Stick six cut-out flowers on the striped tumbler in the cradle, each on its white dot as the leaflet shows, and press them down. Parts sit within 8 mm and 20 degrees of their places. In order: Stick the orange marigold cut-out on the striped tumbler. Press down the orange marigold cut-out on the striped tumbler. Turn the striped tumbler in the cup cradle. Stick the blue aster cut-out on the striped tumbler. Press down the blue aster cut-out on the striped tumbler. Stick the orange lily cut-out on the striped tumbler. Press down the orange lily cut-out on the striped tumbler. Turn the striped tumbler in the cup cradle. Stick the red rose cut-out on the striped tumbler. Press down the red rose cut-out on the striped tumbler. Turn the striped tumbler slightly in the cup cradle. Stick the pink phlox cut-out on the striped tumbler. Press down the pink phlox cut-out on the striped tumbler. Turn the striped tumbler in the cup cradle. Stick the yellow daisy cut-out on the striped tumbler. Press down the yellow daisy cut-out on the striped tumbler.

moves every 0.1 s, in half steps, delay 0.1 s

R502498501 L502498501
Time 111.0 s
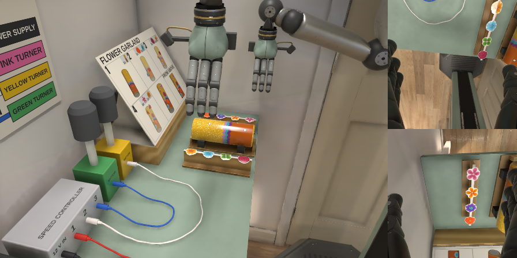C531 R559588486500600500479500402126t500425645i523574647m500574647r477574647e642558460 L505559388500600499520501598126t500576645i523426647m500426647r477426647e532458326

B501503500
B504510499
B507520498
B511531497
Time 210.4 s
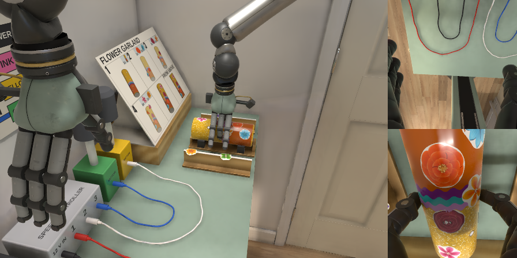C531 R523618449502599510476510404069t500453645i523597634m500539643r477594637e578505466 L458559322500600499525501597126t500576645i523426647m500426647r477426647e481459258

Ri500493505r500496503
R501496496
R501494496
R501490498i500497502
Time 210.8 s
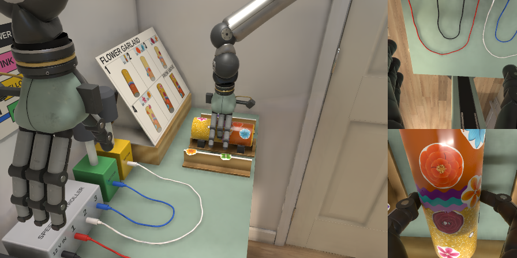C531 R523618449503599510476510404069t500453645i523590639m500540642r477590640e578505466 L458559322500600499525501597126t500576645i523426647m500426647r477426647e481459258

R500490500493500502500
R501492502484500504500
R503494503476500506500
R503496503469500508500
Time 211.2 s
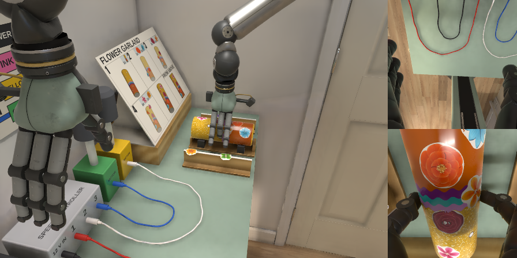C531 R523618449501600504475504403069t500453645i523587641m500540642r477589640e580504467 L458559322500600499525501597126t500576645i523426647m500426647r477426647e481459258

R502496507462500510500
R502496507456500511500
R502496507453500512500
R502498507455500513500
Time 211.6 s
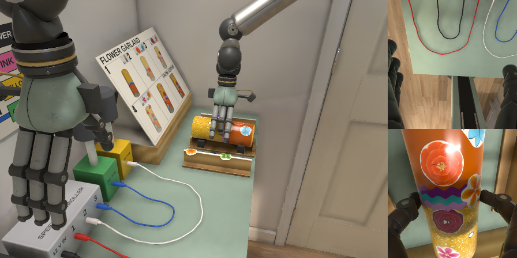C531 R523618450495597477476476406069t500453645i523587641m500540642r477589640e586501469 L458559322500600499525501597126t500576645i523426647m500426647r477426647e481459258

R503498505460500510500
R501498502466500510500
R502498501473500507500
R502496501480500505500
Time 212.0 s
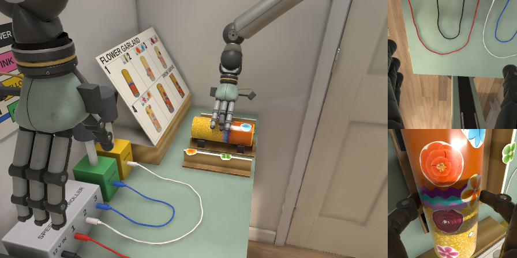C531 R523618451487585449479447418069t500453645i523587641m500539642r477589640e585504467 L458559322500600499525501597126t500576645i523426647m500426647r477426647e481459258

R501500498489500503500
R502504499t500510500m500489499
R501504496t500503500m500496500
Rt500499500m500500501
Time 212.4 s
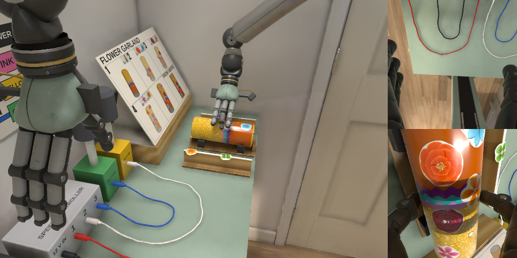C531 R523618451485579441480439423069t500453645i523587641m500540642r477589640e583507466 L458559322500600499525501597126t500576645i523426647m500426647r477426647e481459258

Rm500500501
Rt500499500m500500502
Rt500499500m500500503
Rt500497500m500502504
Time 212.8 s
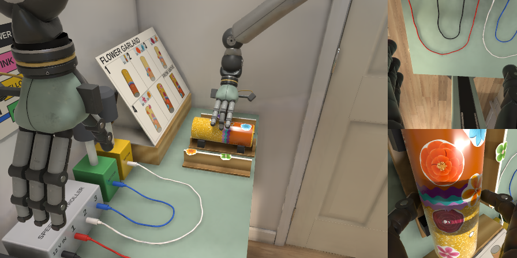C531 R523619451485579441480439423073t500451645i523587641m500542643r477589640e582507466 L458559322500600499525501597126t500576645i523426647m500426647r477426647e481459258

Rt500493500i500505497m500508503r500505497
Rt500493500i500508494m500510502r500509493
Rt500496500i500511492m500507500
Rt500499500i500511492r500506496
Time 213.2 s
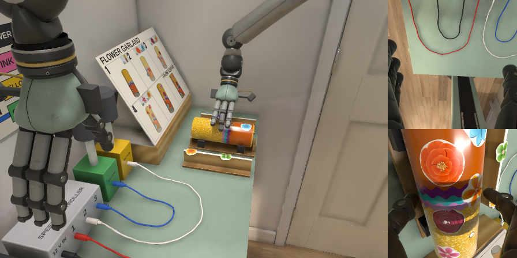C531 R523619451485579441480439423085t500447645i523590639m500549647r477591639e582507466 L458559322500600499525501597126t500576645i523426647m500426647r477426647e481459258

Rt500501500i500508493
Ri500505496r500508493
Ri500504496r500506495
Ri500504496r500506495
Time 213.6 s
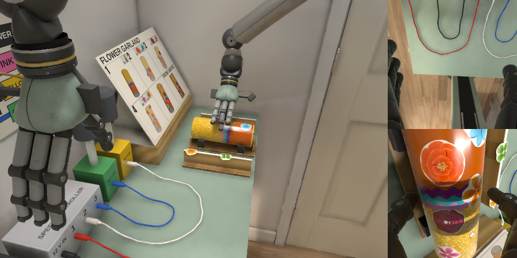C531 R523619451485579441480439423088t500446645i523599633m500552647r477597634e582507466 L458559322500600499525501597126t500576645i523426647m500426647r477426647e481459258

Ri500504496
Ri500502498
R502496499502500499500
R504486501514500495500
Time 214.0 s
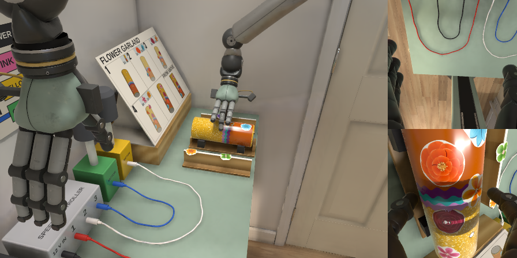C531 R523619451485579441480439423088t500447645i523599632m500552647r477603629e582507466 L458559322500600499525501597126t500576645i523426647m500426647r477426647e481459258

R503472503529500493500t500502500i500504496m500498500
R502458499546500490500t500505500i500504496m500495500
R501446490560500485500t500508499m500492499
R497442479567500483500t500511495m500490495
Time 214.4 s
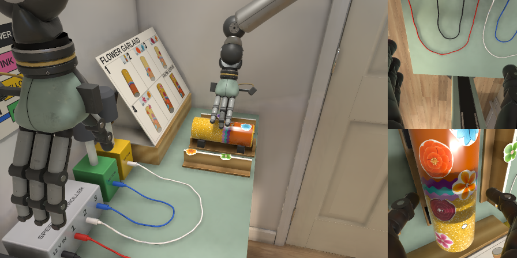C531 R524613452491593464477463410083t500449645i523598633m500549647r477603629e588500469 L458559322500600499525501597126t500576645i523426647m500426647r477426647e481459258

R489446470564500484500t500509494m500489490
R476460465539498492500t500507494m500489487
R467476462513498497500t500506492m500490489
R461490459502500499500t500508489m500496493e446514484
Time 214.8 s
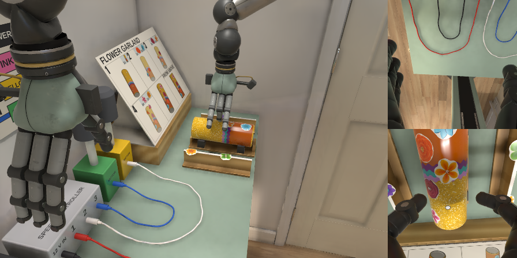C531 R520603447499600499476499403057t500459639i523598633m500534635r477603629e584498470 L458559321500600499525501597126t500576645i523426647m500426647r477426647e481459258

R459494454t500509491m500496497
R453496450t500506498m500499500
R450500447t500498505i500503498m500495498r500498502
R445504442t500495503i500505496m500498500r500500499
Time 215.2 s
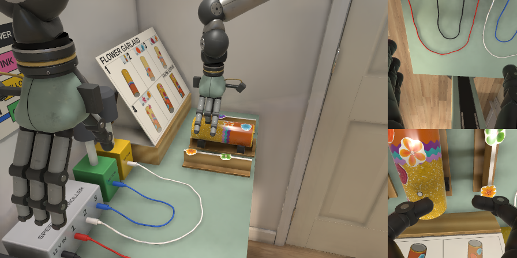C531 R510602437500600500475500403044t500469630i523598633m500530631r477603629e574501466 L458559322500600499525501597126t500576645i523426647m500426647r477426647e481458258

R447510442t500499498m500499500
R452522448t500502496r500501499
R459536458t500504497
R476548473t500501500i500501499m500497499
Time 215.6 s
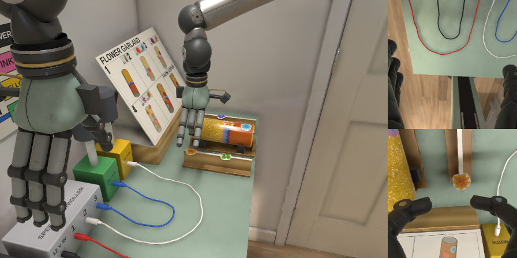C531 R499606426500600500475500403044t500467630i523602630m500528631r477600632e561507459 L458559321500600499525501597126t500576645i523426647m500426647r477426647e481458258

R490556485t500499499m500501500
R499556496t500502499m500501500
R502550499t500502499i500502498r500503497
R502528499t500502500
